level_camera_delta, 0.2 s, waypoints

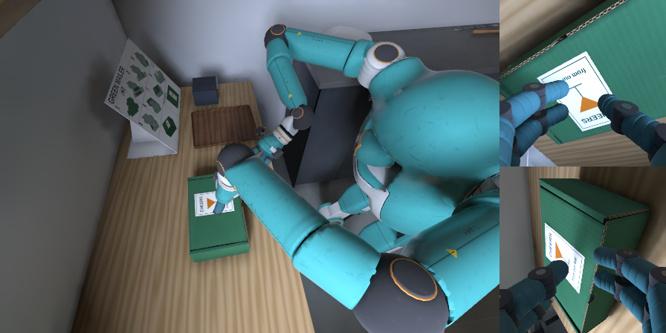R -22 591 430, -71 60 -37, 53 80 27, 21, tips 0 -21 146, 12 17 147, -12 17 147. L -69 570 318, -18 96 20, -42 11 -90, 25, tips 0 22 145, 12 -20 146, -12 -20 147. Base. Camera 1508, 0 80 60, 100 0 0

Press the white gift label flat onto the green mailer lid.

R480464528503506495498t500502499i500501500m500500500 L530470380500500500501t500500500i500500500m500500500 B499500500
